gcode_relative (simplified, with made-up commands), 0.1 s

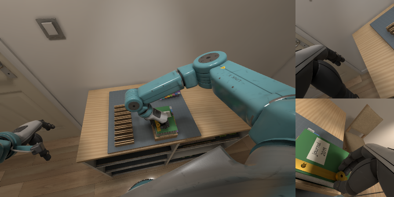R 352 -188 119, 0 0 -100, -54 -84 0, 24, tips 15 27 125, 24 66 125, 6 66 126. L 400 237 236, 0 0 -100, -100 0 0, 96, tips 15 12 123, 21 -106 124, 4 -106 125. Base. Head -23 50. Camera 118 -30 663, 59 -25 -77, -39 -92 0

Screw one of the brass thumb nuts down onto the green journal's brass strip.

T1 G91 G1 X0.7 Y0.6 Z1.1 A0.2 B-0.5 C-0.7 S19.8
T1 M100 (thumb) 0.1 4.9 0.0
T1 M100 (index) 0.0 -2.1 0.0
T1 M100 (middle) 0.0 -3.1 0.0
